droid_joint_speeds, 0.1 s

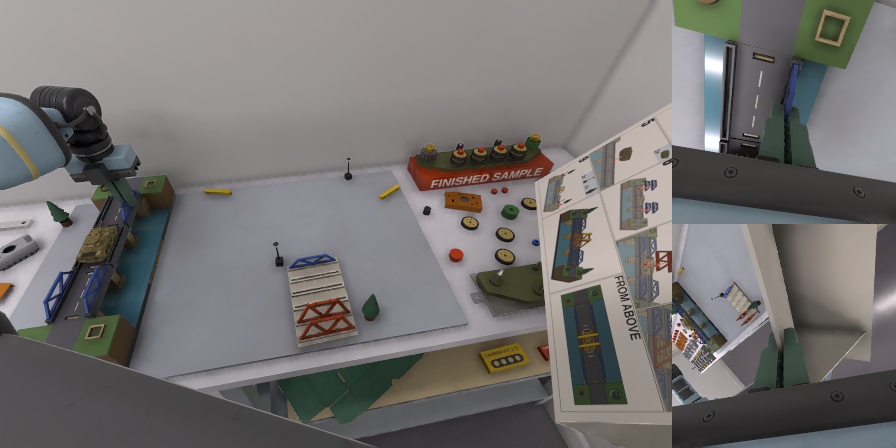R joints 127 62 -83 79 -56 101 -146, 479 -365 1256, 5 51 -86, -7 -86 -51, 3. L joints 89 62 -72 58 -98 87 20, 511 592 953, 1 0 -100, 43 -90 0, 3. Torso joints 482. Base. Head 15 46. Camera 137 20 1405, 67 18 -72, 26 -97 0

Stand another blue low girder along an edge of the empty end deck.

[0.00, 0.01, 0.00, 0.01, 0.00, 0.00, 0.00, 0.97, -0.01, 0.03, 0.00, 0.04, 0.01, -0.01, 0.01, 0.97, 0.000, 0.000, 0.000, 0.00, 0.00, 0.00]
